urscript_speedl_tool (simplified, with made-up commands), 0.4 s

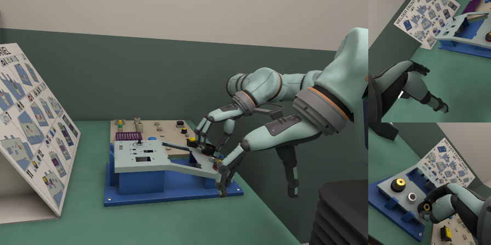R 80 241 608, -23 97 -7, -95 -24 -21, 24, tips 12 22 104, 21 57 105, 6 59 105. L 114 190 331, 0 100 0, 100 0 -2, 81, tips 13 10 103, 17 -88 105, 3 -88 105. Base. Camera 294, 2 29 96, 100 -7 0

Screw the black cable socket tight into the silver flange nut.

right: speedl(in_tool([-0.001, 0.001, -0.002, -0.02, -0.01, 0.32]), a=5)
right: rq_move(226)
right: set_thumb([0.000, 0.000, 0.000])
right: set_index([0.000, 0.000, 0.000])
right: set_middle([0.000, 0.000, 0.000])
left: speedl(in_tool([-0.001, 0.000, 0.000, 0.00, 0.00, 0.00]), a=5)
left: rq_move(0)
left: set_thumb([0.000, 0.000, 0.000])
left: set_index([0.000, 0.000, 0.000])
left: set_middle([0.000, 0.000, 0.000])
set_base([0.000, 0.000, 0.000])
